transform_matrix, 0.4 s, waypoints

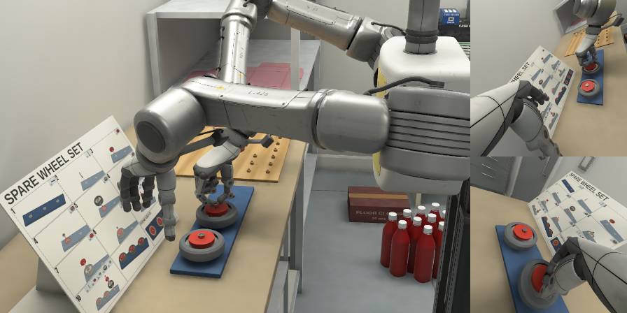R 490 94 68, 0 0 -100, 80 60 0, 0, tips 18 40 123, 19 63 124, 7 47 80, -11 44 71. L 501 443 231, 0 0 -100, -71 70 0, 104, tips 9 10 133, 25 -112 135, 6 -113 135, -11 -113 131. Base. Camera 186 1227 708, 20 -89 -41, -98 -20 -4
right matrix: -0.597 0.803 -0.002 0.490 0.803 0.597 0.002 0.094 0.002 0.000 -1.000 0.068; gripper: 0.000; thumb: 0.018 0.040 0.123; index: 0.019 0.063 0.124; middle: 0.007 0.047 0.080; ring: -0.011 0.044 0.071
left matrix: -0.703 -0.711 0.003 0.501 -0.711 0.703 -0.004 0.443 0.001 -0.005 -1.000 0.231; gripper: 0.104; thumb: 0.009 0.010 0.133; index: 0.025 -0.112 0.135; middle: 0.006 -0.113 0.135; ring: -0.011 -0.113 0.131
base: 0.000 0.000 0.000

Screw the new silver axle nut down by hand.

right matrix: 0.065 0.998 -0.002 0.490 0.998 -0.065 0.004 0.095 0.004 -0.002 -1.000 0.067; thumb: 0.018 0.044 0.121; index: 0.020 0.058 0.122; middle: 0.007 0.047 0.076; ring: -0.011 0.044 0.068
left matrix: -0.703 -0.711 0.003 0.501 -0.711 0.703 -0.003 0.444 0.000 -0.004 -1.000 0.231
base: 0.000 0.000 0.001
